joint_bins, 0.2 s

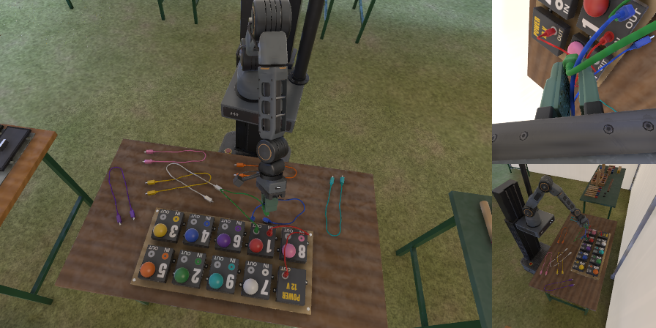R joints -21 31 112 138 -4 -65, 560 180 217, 55 16 -82, -64 -55 -53, 13. Torso joints 563. Base. Camera 952 184 1058, -52 -11 -84, -27 96 3

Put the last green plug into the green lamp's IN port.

130 130 123 116 120 135 0 128 128 128 128
